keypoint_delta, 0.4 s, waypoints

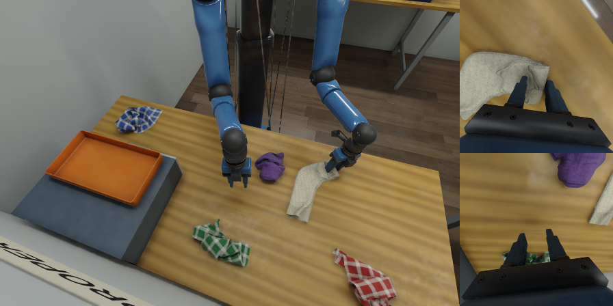R 2 757 352, 5 99 -13, 100 -6 -7, 40. L 408 867 466, -15 99 -4, 96 16 23, 38. Base. Camera 885, -3 84 54, 100 4 0

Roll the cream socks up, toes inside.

R501500500 L494502498490498500512503505 B500500500
